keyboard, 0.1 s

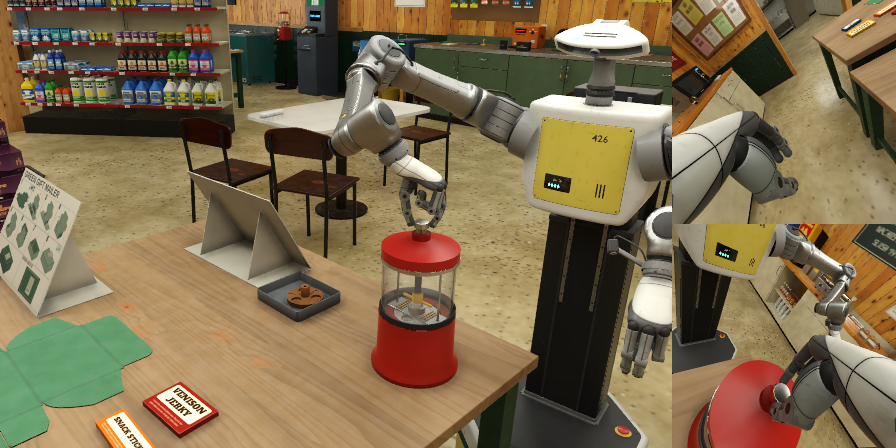R 182 442 1124, 0 100 0, 98 0 -22, 18, tips 14 26 134, 17 71 135, 7 48 68, -12 46 60. L 513 589 834, 0 100 0, 50 0 87, 30, tips 15 -27 134, 25 -73 135, 7 -74 135, -11 -44 71. Base. Camera 794, 0 37 93, 100 0 0

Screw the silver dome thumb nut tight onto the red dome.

R> q11 z4 thumb -1 -2 0 index 0 3 0 middle 0 0 2 ring 0 0 2
